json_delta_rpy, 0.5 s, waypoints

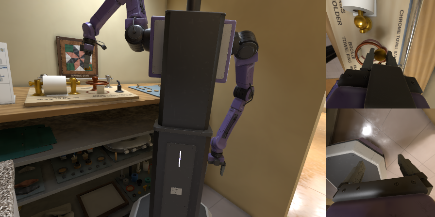R 199 -242 420, 0 0 -100, 0 -100 0, 94. L 227 592 1025, -8 14 -99, 86 51 0, 36. Base. Camera -774 35 1082, 96 7 -27, 10 -99 7

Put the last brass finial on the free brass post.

{"right": {"position": {"x": 0.2, "y": -0.2, "z": -0.1}}, "left": {"position": {"x": -182.1, "y": 125.2, "z": -1.6}, "rotation": {"roll": 0.4, "pitch": 0.3, "yaw": 26.7}, "grip": 0.00}}
